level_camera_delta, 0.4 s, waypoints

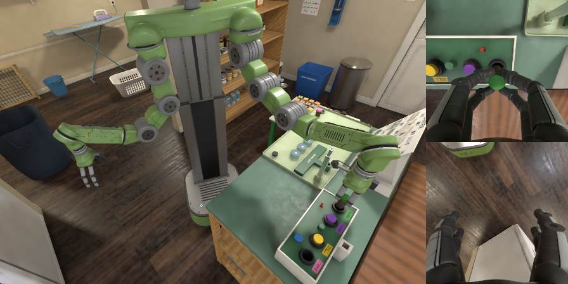R -623 747 615, 0 100 0, 13 0 -99, 126, tips 18 -74 147, 18 74 147, -18 74 147, -18 -74 147. L 432 688 396, 1 100 0, 74 -1 67, 6, tips 19 11 146, 18 -11 146, -18 -11 146, -18 12 146. Base. Camera 853, -5 69 72, 100 8 0

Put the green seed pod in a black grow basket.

R500500500m500500500r500500500 L501535500500500500494t500498499i500504499m500504499r500498499 B500500500
